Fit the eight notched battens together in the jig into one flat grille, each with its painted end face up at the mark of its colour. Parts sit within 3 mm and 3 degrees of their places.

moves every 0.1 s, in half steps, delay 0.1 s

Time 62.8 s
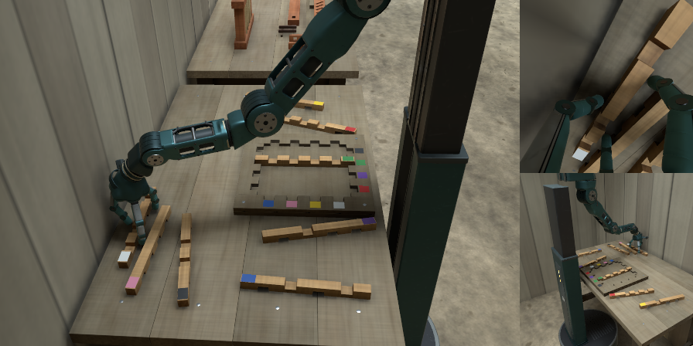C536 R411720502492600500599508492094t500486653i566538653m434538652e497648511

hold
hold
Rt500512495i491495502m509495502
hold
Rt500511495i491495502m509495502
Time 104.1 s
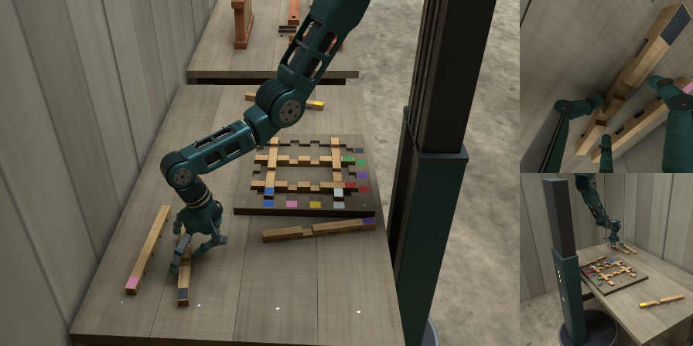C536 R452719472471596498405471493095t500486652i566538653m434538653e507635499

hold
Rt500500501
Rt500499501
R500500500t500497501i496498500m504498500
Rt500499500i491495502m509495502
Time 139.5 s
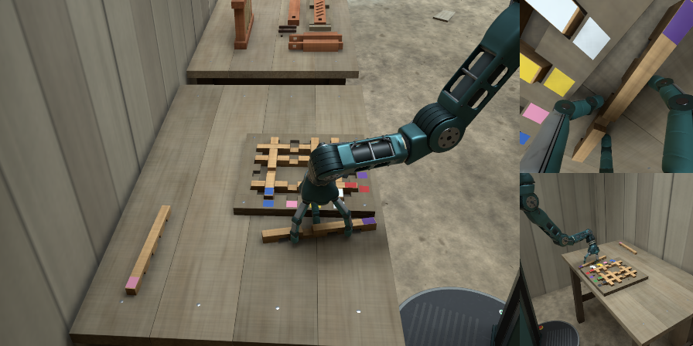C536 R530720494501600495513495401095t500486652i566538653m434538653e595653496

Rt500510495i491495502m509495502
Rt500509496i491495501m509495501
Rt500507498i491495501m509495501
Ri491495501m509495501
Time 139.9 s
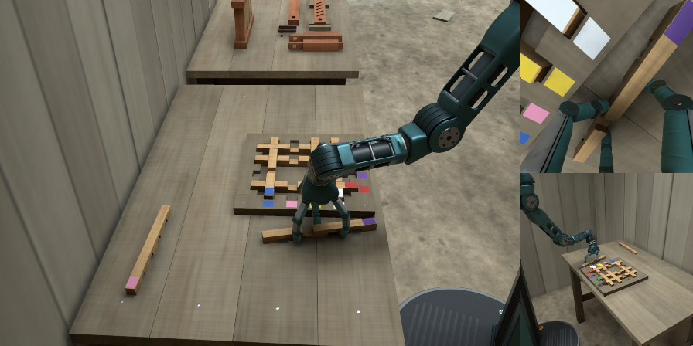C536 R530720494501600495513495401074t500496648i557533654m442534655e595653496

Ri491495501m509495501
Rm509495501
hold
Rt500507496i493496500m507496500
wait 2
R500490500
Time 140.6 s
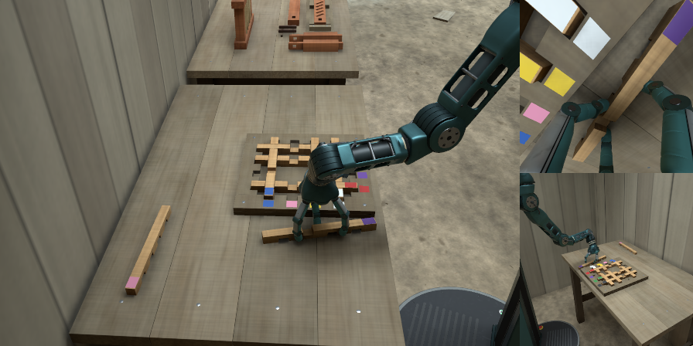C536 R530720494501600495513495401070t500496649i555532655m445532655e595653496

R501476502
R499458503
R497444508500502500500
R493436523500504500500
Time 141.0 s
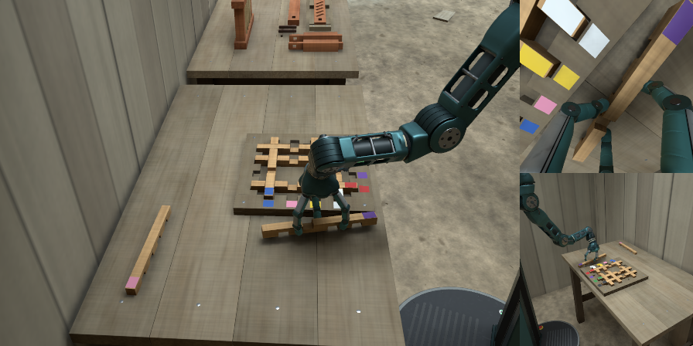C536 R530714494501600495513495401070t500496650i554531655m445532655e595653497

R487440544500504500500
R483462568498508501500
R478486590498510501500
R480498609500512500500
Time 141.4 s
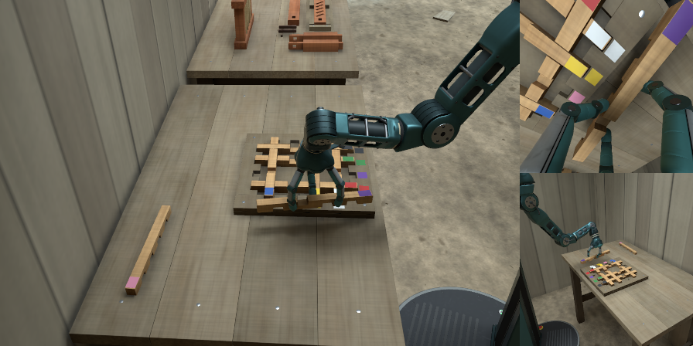C536 R527704505500600494508494400070t500496650i554531655m445532655e593652500

R484500620500514500500
R492500625500514500500
R499500620500512500500
R505502604500510500500
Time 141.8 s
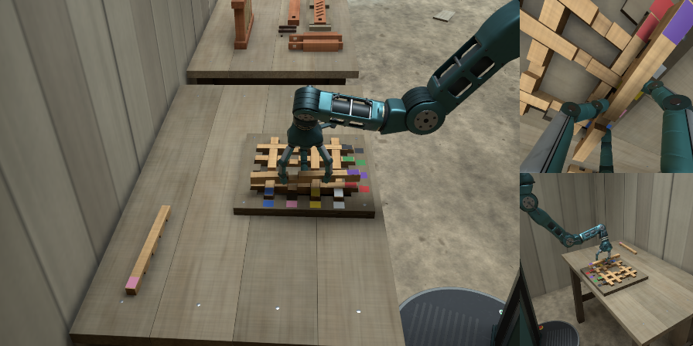C536 R523704532500600493498493400070t500496650i554531655m445532655e589650511

R506504583501510502500
R506512555
R505516533502504499500
R502512514
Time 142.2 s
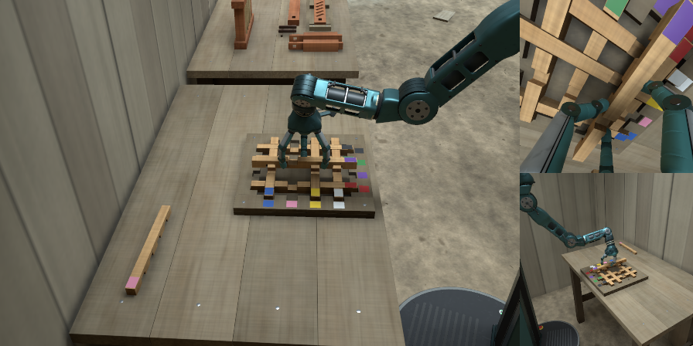C536 R525706548499600493492493401070t500496650i554531655m445532655e588649520

hold
hold
hold
R502508499503500501500
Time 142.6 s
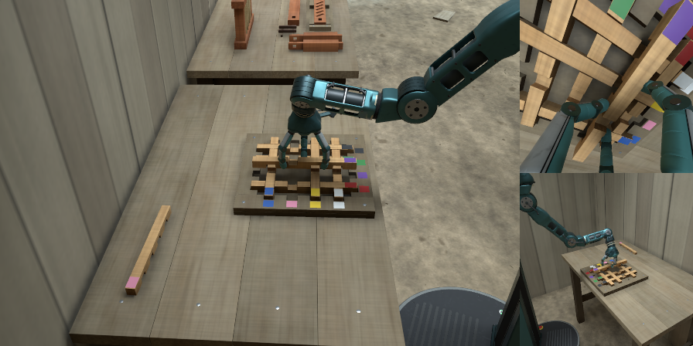C536 R525707549500600494492494401070t500496650i554531655m445532655e588648521

R501518497
R501524497
R500528500
R500526500
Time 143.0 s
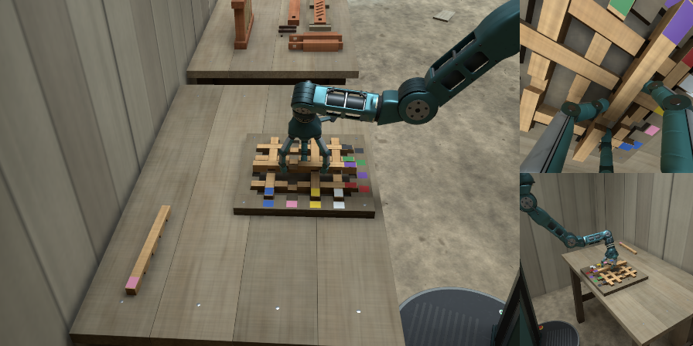C536 R525711548499600495492495400070t500496650i554531655m445532655e588649520

R500522500
R500518500
R500514500
R500506500
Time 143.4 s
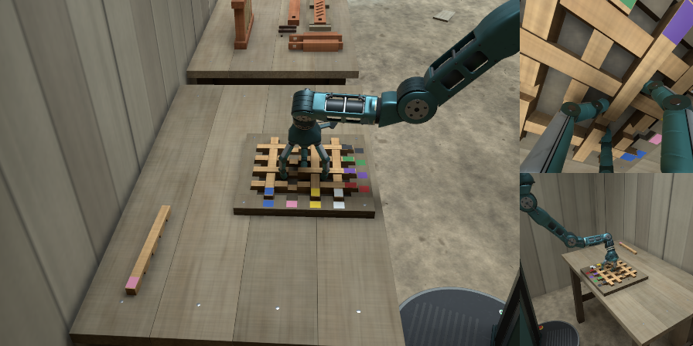C536 R525716548499600495492495400070t500496650i554531655m445532655e588648520

hold
hold
Rt500495500i506503500m495503500
Ri507504499
Rt500495499i509505498m493504499
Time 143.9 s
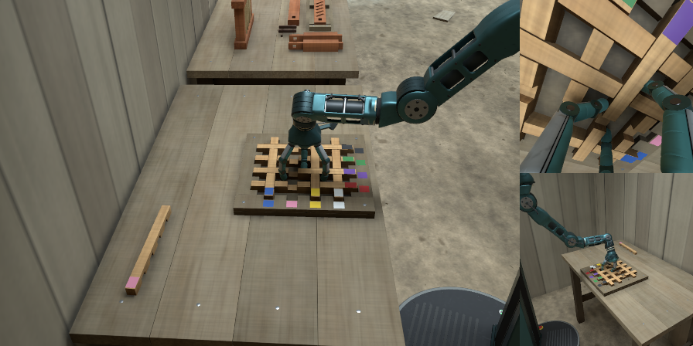C536 R525716548499600495491495400074t500493649i557533655m444533655e588648520

Rt500493501i507504499m494504499
Rt500495502i505503499m493504498
Rt500497503i504502500
Ri502501499
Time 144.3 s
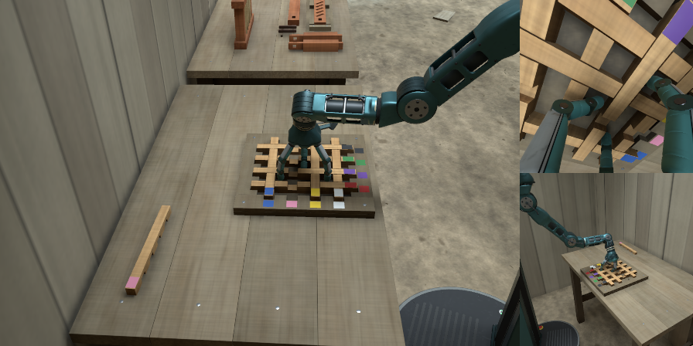C536 R525716548499600495492495400092t500486651i565537653m436537654e588648520

hold
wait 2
R500492500
R500480500
R500462500
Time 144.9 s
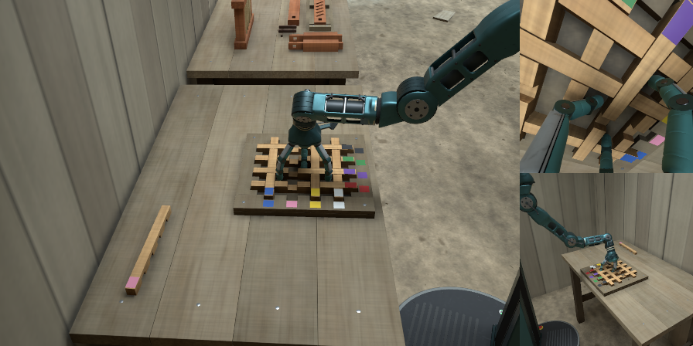C536 R525716548499600495492495400094t500486652i566538652m434538653e588648520

R500450500
R500458500
R502472499
R500486500
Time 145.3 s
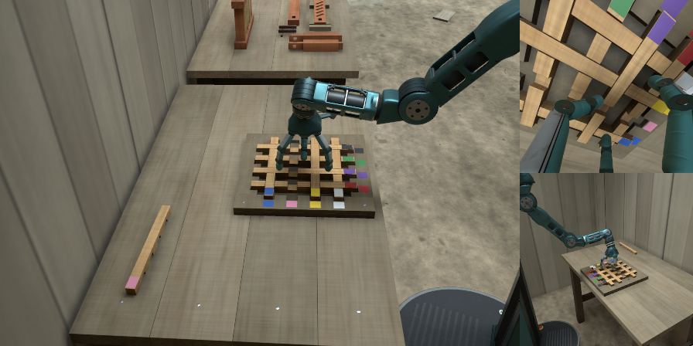C536 R525707548499600495492495400094t500486652i566538652m434538653e588649520

hold
hold
hold
hold
B505500506
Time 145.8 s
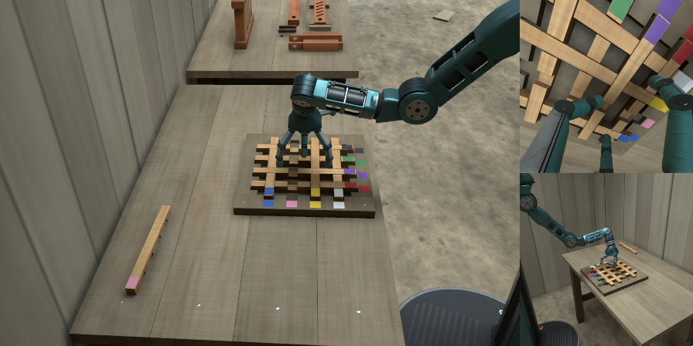C536 R525705548499600495492495400094t500486652i566538652m434538653e588649520

B514500517
R498502501 B525501530
R494504501 B534501540
B542502549
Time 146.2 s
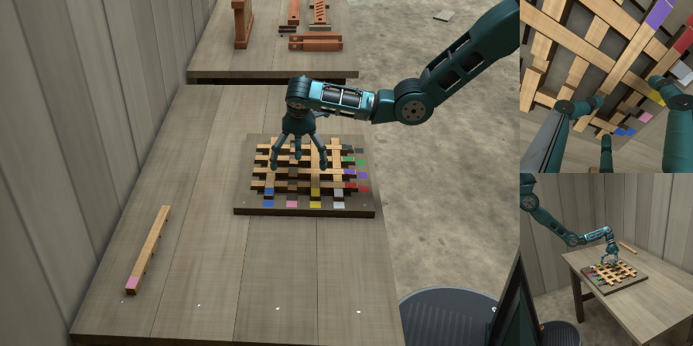C536 R518704543499600495497495400094t500486652i566538652m434538653e582649518

R495504498 B548502558
B554503566
B558504571
B560504575
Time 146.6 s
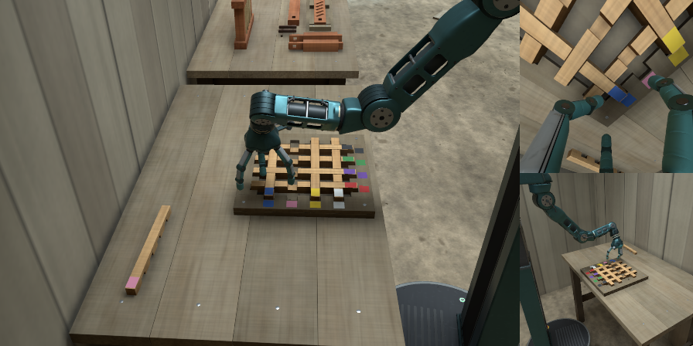C536 R493705525500600495514495401094t500486652i566538652m434538653e561649512

B561504575
B560504574
B557504571
B552504566
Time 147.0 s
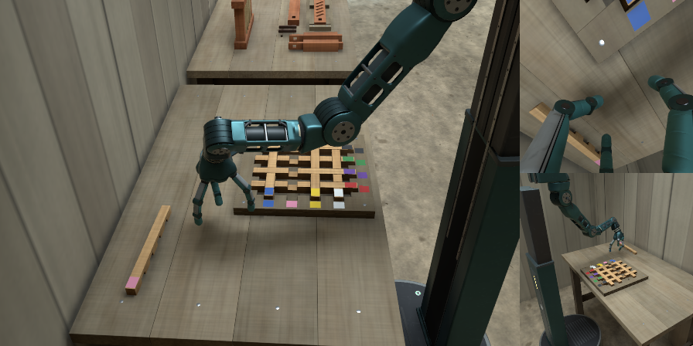C536 R466705495502600495537495407094t500486652i566538652m434538653e536649497

B547503558
B540502548
B531502537
R502498502 B521501527
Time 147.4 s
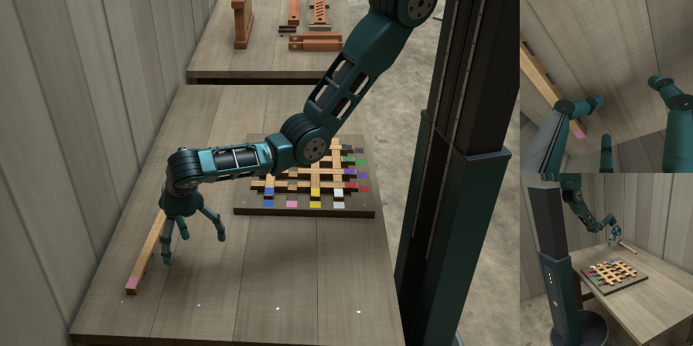C536 R450705466503600496553495415094t500486652i566538652m434538653e518649482

B512501514
R505496505
hold
hold
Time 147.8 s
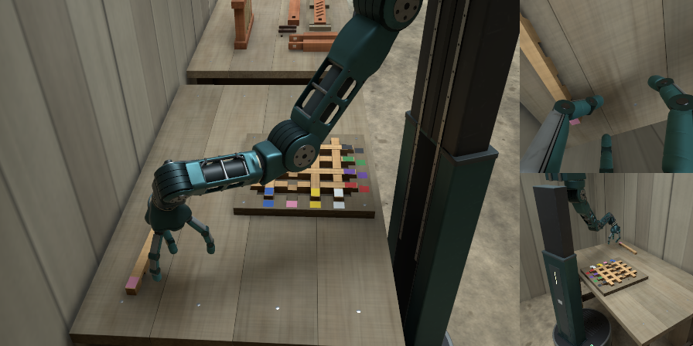C536 R446705459503600496557495418094t500486652i566538652m434538653e514649477

hold
hold
hold
hold
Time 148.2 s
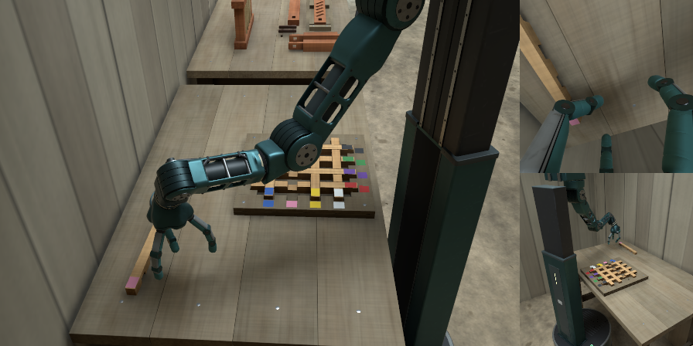C536 R447705459503600496557495418094t500486652i566538652m434538653e514649478

hold
hold
hold
R493500502500494500500 B500500500
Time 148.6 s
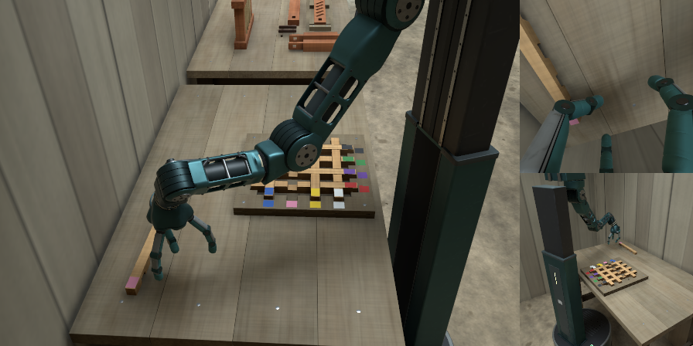C536 R447705458503600496557495418094t500486652i566538652m434538653e514649477

R487500509502488501500
R477500517503478503500
R466500526505466505500
R455500538505454505500
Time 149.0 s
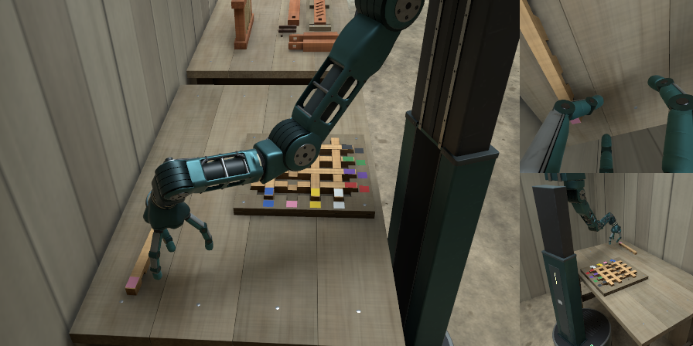C536 R444705460502600497565496424094t500486652i566538652m434538653e513649478

R447498546504444507500
R443498551506440510500
R445500552506442510500
R453510546504450509500
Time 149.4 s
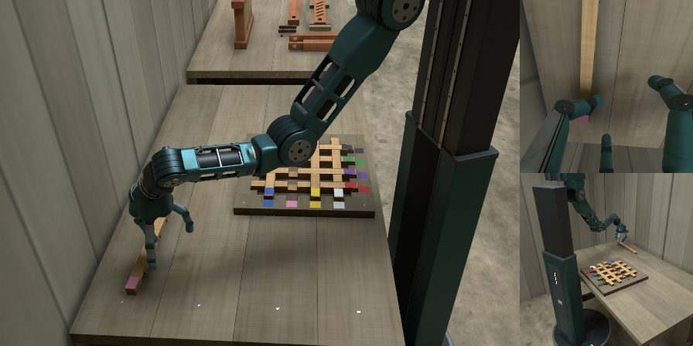C536 R433705470498600501589503455094t500486652i566538652m434538653e512649484

R463520540502460507500
R476524527501474504500
R485522517499484504500
hold
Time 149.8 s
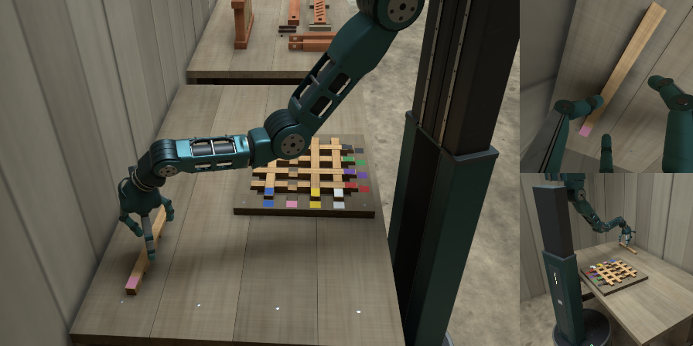C536 R424708478493600501598507484094t500486652i566538652m434538653e510649490

R499504502
hold
hold
R496502507
R491506512502502501500
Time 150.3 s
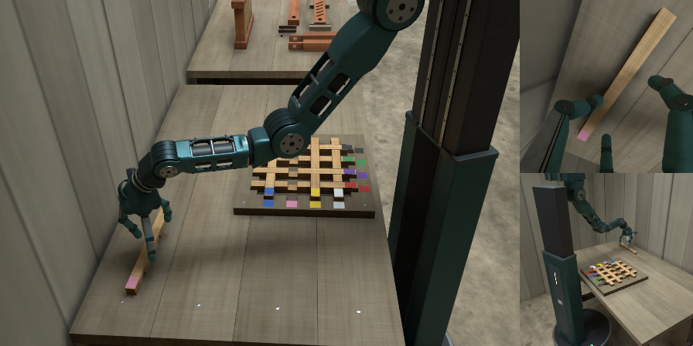C536 R423710479492600501599508487094t500486652i566538652m434538653e510649491

R491512510
R497522503
R500532500
R501536498
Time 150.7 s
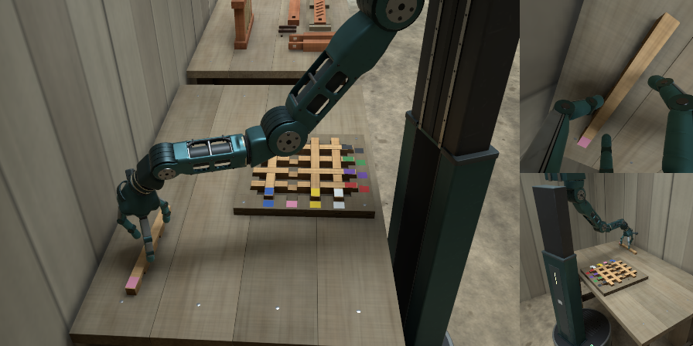C536 R422713481492600502599509486094t500486652i566538652m434538653e508648491

R501532498
R500522500
R500510500
hold
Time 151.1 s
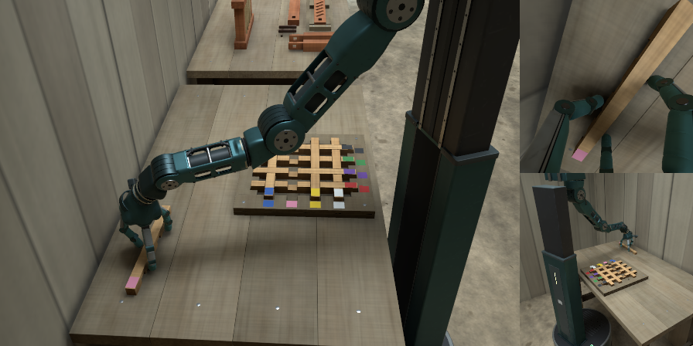C536 R422720481492600502599509486094t500486652i566538652m434538653e507647491

R502500501
hold
Rt500508498i496497500m503498500
Rt500511495i491495502m509495502
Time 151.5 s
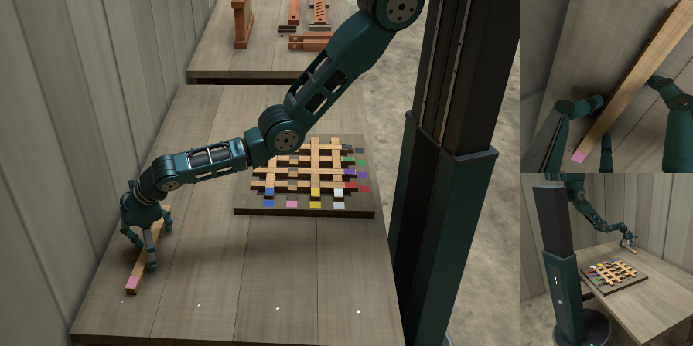C536 R422720481491600502599509486094t500486652i566538652m434538653e507647491

Rt500511495i491495502m509495502
Rt500511495i491495502m509495502
R500500500t500509496i491495501m509495501
Ri491495501m509495501
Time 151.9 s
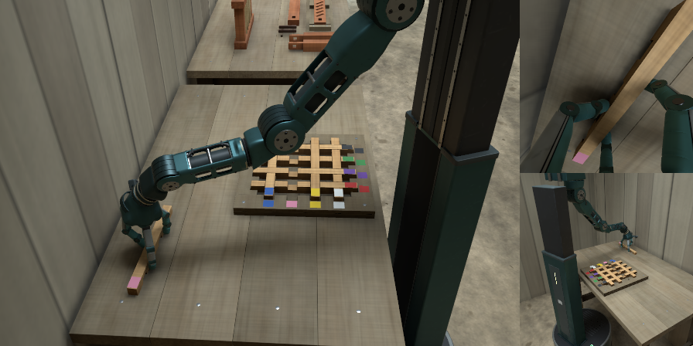C536 R422720481491600502599509486076t500497648i559534654m441534654e507647491

hold
Ri493496501m507496501
Ri494496501m506496501
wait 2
R500490500
R500476500
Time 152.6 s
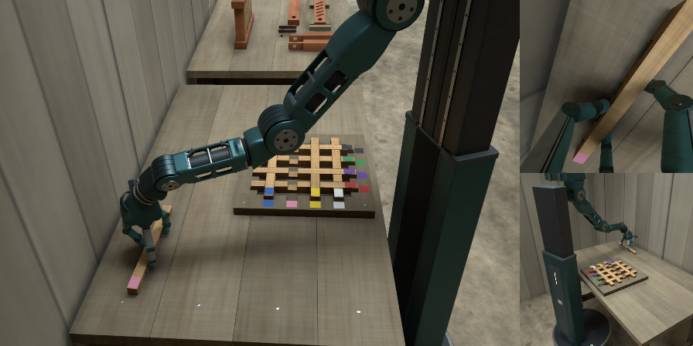C536 R422720481492600502599509486073t500497649i557533654m443533655e507647491

R499458502500502500500
R501444504500506500500
R507434512500516500500
R515436522501528498500
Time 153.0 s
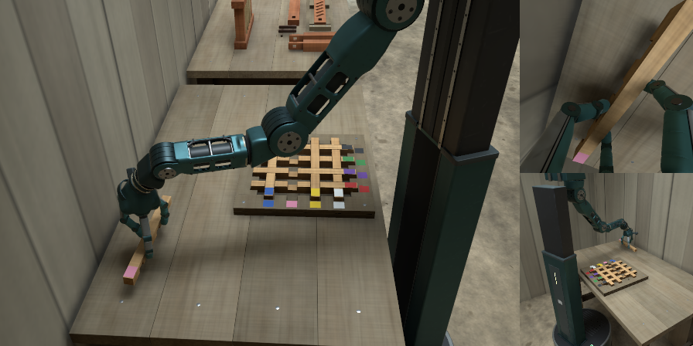C536 R422710482491600502598509483073t500497649i557533654m443533655e509649491

R521458537501544498500
R525484546499560498500
R529496553499572498500
R532498558501578498500
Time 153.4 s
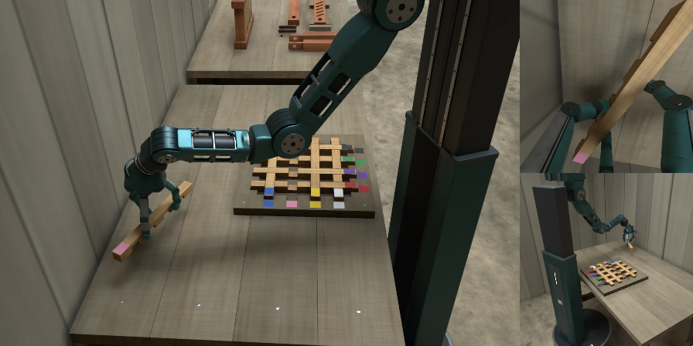C536 R428703490494600504585507448073t500497649i557533654m443533655e511650492

R534500559501580498500
R533500556501582498500
R528500553501582498500
R524498552500582500500
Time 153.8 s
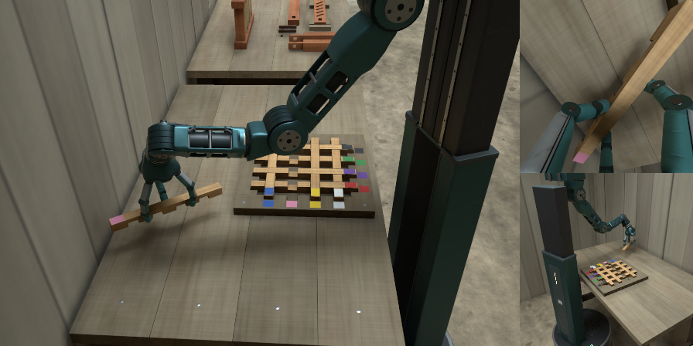C536 R435703503497600506540507408073t500497649i557533654m443533655e509649493

R519496553499582502500
R513494553498582506500
R505492553498582508500
R498492553496582509500
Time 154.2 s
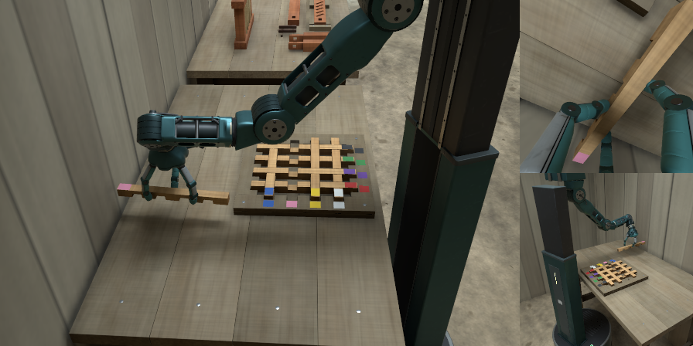C536 R438702514498600506478505403073t500497649i557533654m443533655e503644497

R492490556495582511500
R487490559495582513500
R482492559494582515500
R484494560493582519500
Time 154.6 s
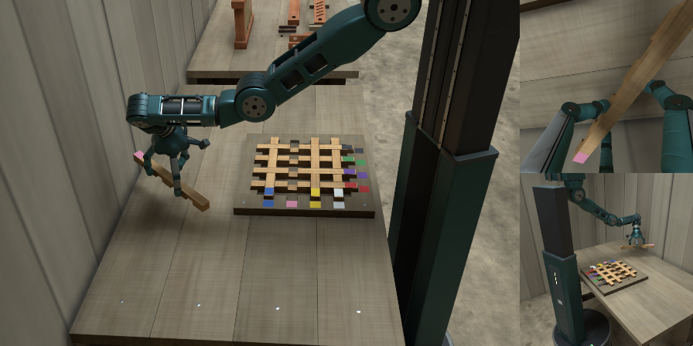C536 R436700526492600505425497434073t500497649i557533654m443533655e494635506

R491498560492582521500
R497504559491580520500
R503508559489580520500
R510510558487582517500
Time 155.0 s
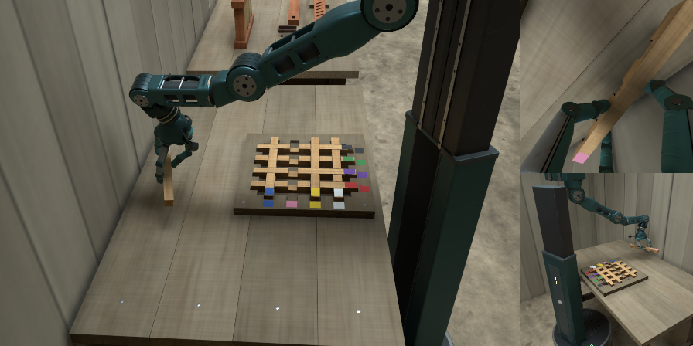C536 R434701539481598507402482490073t500497649i557533654m443533655e490628517

R514508555484582512500
R519502555481582508500
R524494552481582503500
R529488549480582499500
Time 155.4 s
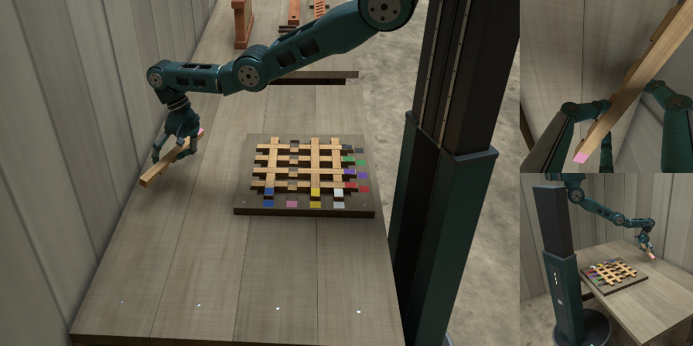C536 R437702551478597508417477551073t500497649i557533654m443533655e494628529

R535490546481580495500
R543494542482580491500
R551502536483580487500
R556508531485578488500
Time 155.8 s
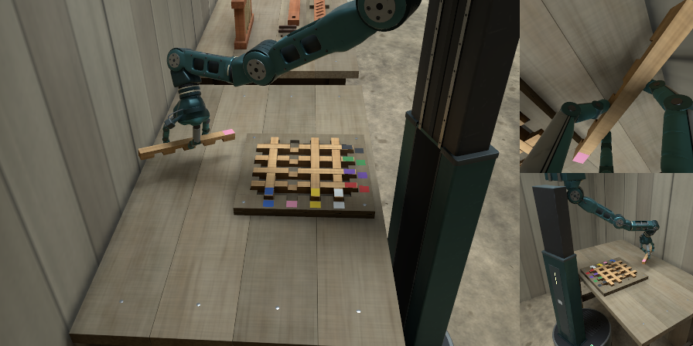C536 R446700561488599505462490592073t500497649i557533654m443533655e500629539

R564510525488576489500
R574510519492574490500
R580508511494572492500
R586506502496570493500
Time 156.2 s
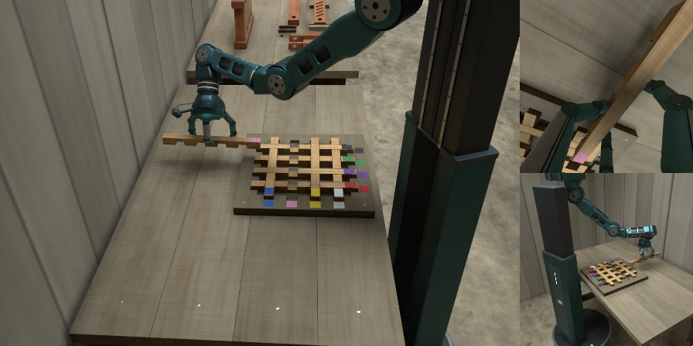C536 R460702566497600501517499598073t500497649i557533654m443533655e513641541

R590502495498570493500
R592500489499570496500
R591498485501568498500
R589498482501568496500
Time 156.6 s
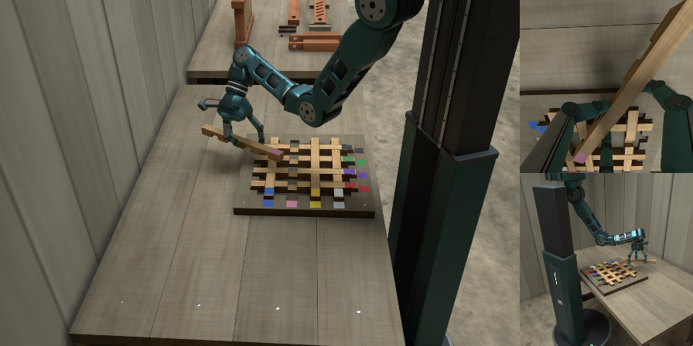C536 R480703565501600499565500576073t500497649i557533654m443533655e532656532

R587498477501568496500
R585500477503568497500
R579502475502566499500
R573502474502564499500
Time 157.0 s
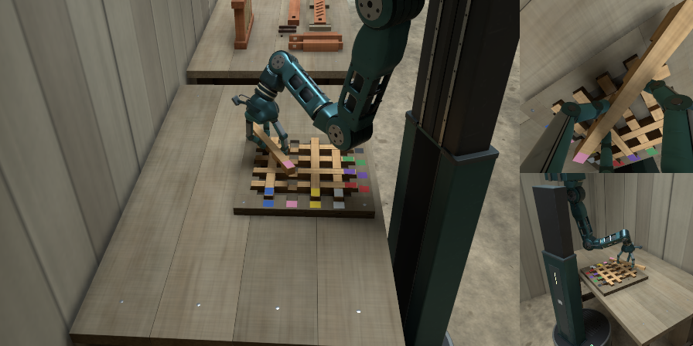C536 R499703560502600499594498534073t500497649i557533654m443533655e549665518

R562504475502554499500
R549506478502542499500
R536514482501528498500
R522518487500516500500
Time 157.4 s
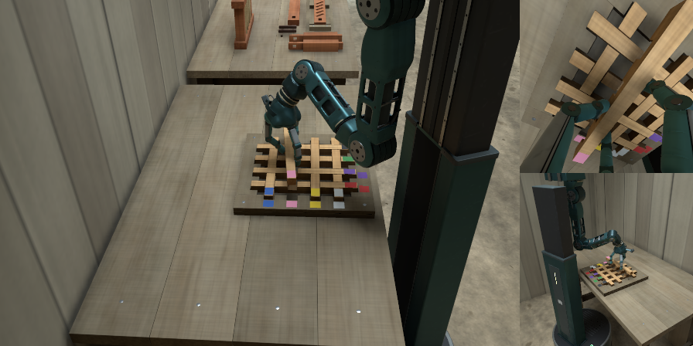C536 R512704555502600500600498497073t500497649i557533654m443533655e560667503

R510512494
R502504499502502499500
R500502500501500498500
R501500498
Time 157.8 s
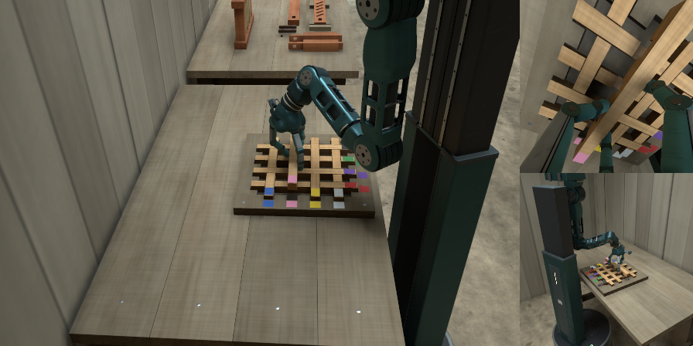C536 R514706554503600500600497492073t500497649i557533654m443533655e563667498

hold
R500500500
R500510500502500501500
R501518498
R501526498
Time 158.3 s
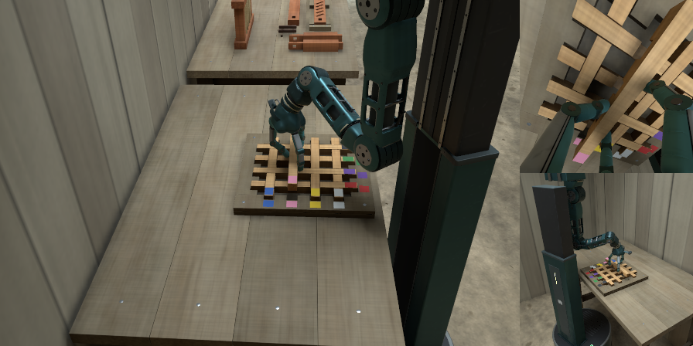C536 R514707554503600500600497492073t500497649i557533654m443533655e563667498

R500530500
R500528500
R500524500
R500520500
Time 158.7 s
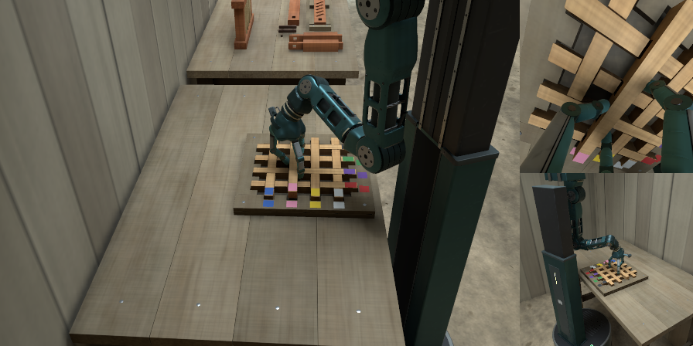C536 R514713554503600500600498492073t500497649i557533654m443533655e564667497

R500516500
hold
hold
R500502500499500502500
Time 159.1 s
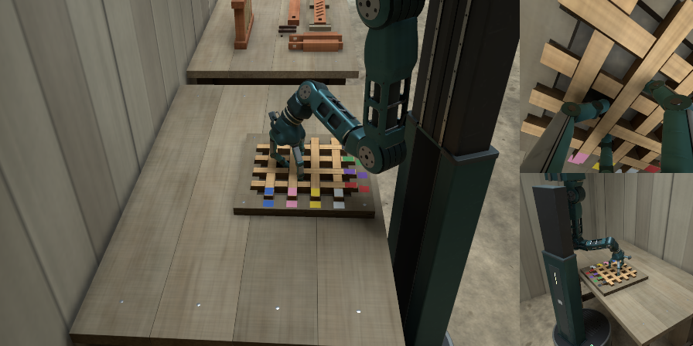C536 R514716554503600501600497492072t500497649i556532654m444532655e565667496

hold
hold
Rt500495500i504502500m496502500
Rm495503500
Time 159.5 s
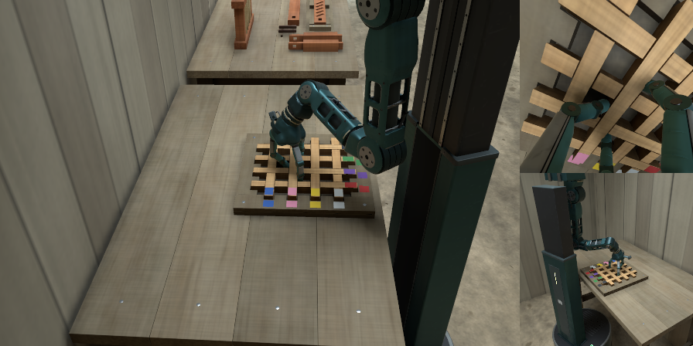C536 R514716554502600501600498492072t500497649i556532654m444532655e565667496

Rt500495499i505503499m494504499
Rt500494500i504503499m495503499
Rt500495502i505503499m494504498
Rt500497503i505503499
